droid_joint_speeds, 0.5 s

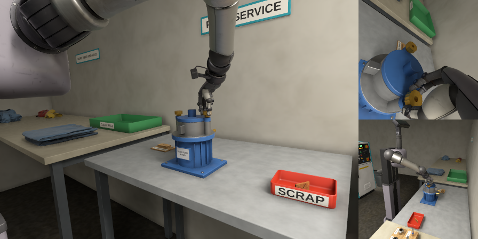R joints 127 61 32 103 131 32 135, 487 -202 202, -1 0 -100, 57 82 0, 24, tips 12 18 104, 21 53 106, 4 57 105, -8 36 47. Torso joints 823. Base. Camera -114 -596 292, 75 64 -15, 64 -76 -5

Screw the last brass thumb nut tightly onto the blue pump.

[-0.63, -0.45, 0.61, -0.89, 0.45, 1.37, -1.86, 0.52, 0.002, -0.007, 0.000, -0.001, 0.025, -0.001, 0.002, 0.014, 0.000, 0.000, -0.005, 0.011, 0.000, 0.000, 0.000, 0.000]
